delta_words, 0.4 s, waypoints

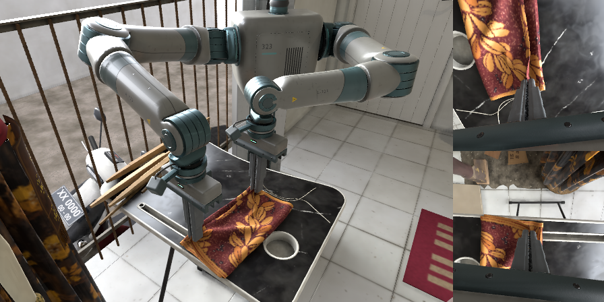R -73 526 466, 0 100 0, -73 0 68, 2. L 77 526 625, 0 100 0, -73 0 68, 2. Camera 1329, 0 55 83, 100 1 0

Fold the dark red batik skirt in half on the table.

R left 8 down 10 away 8 tipaway 0 open 2 L left 10 down 10 away 10 open 2
